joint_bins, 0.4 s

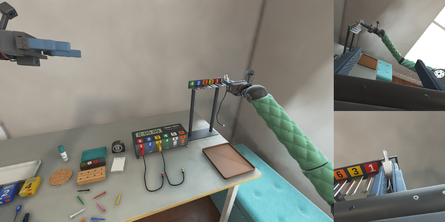R joints 26 53 -2 104 39 -34 17, 890 -584 375, 100 6 0, 6 -100 0, 12. L joints 57 28 -12 118 -72 74 3, 641 99 591, 1 -99 -13, -97 -4 25, 110. Torso joints 615. Camera 150 -27 643, 85 -24 -47, -27 -96 0

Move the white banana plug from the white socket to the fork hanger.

128 128 128 128 128 128 128 65 128 128 128 128 128 128 128 255 128
